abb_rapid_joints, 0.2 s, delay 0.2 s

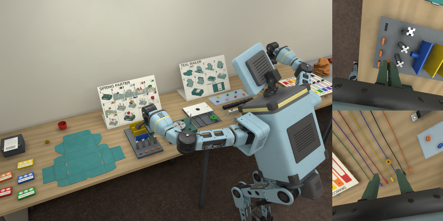R joints 139 65 -92 65 -89 105 -151, 533 -571 979, 0 0 -100, 48 88 0, 40. L joints 128 74 -90 75 90 -96 -101, 504 585 897, -1 1 -100, 98 -22 -1, 5. Torso joints 328. Base. Camera -564 1241 2002, 66 -48 -58, -59 -80 -1
T_ROB_R: MoveAbsJ [139.5,65.3,-92.4,65.4,-89.0,105.1,-151.5], vmax, fine, tool0;
T_ROB_R: g_MoveTo 39.8;
T_ROB_L: MoveAbsJ [128.2,73.7,-89.8,75.4,89.8,-96.4,-100.9], vmax, fine, tool0;
T_ROB_L: g_MoveTo 4.7;
Set_torso [327.8];
Set_base [0.0,0.0,0.0];

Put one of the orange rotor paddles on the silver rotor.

T_ROB_R: MoveAbsJ [139.1,65.4,-92.5,65.5,-88.9,104.8,-151.4], vmax, fine, tool0;
T_ROB_L: MoveAbsJ [130.2,71.0,-88.0,89.2,92.4,-100.0,-84.1], vmax, fine, tool0;
T_ROB_L: g_MoveTo 0.0;
Set_torso [330.2];
Set_base [0.0,0.1,0.0];
